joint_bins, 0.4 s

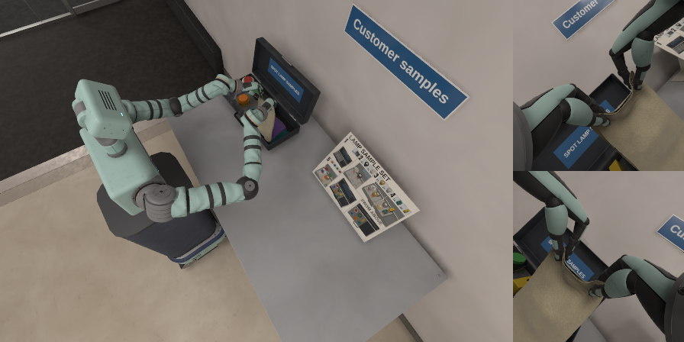R joints 71 35 -53 84 40 -57 73, 668 -31 266, 45 24 -86, 84 21 50, 0, tips 11 35 105, 14 45 106, 2 42 105. L joints 55 16 -18 84 38 -69 41, 668 51 268, 44 -24 -86, -84 23 -49, 0, tips 13 -32 106, 18 -41 105, 6 -40 107. Torso joints 294. Base. Camera 173 -648 1207, 24 37 -90, 82 -57 -2

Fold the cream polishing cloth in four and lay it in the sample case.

127 120 126 107 111 150 120 0 128 128 128 128 128 128 128 128 128 130 127 124 108 117 158 116 0 128 128 128 128 128 128 128 128 128 128 128 128 128
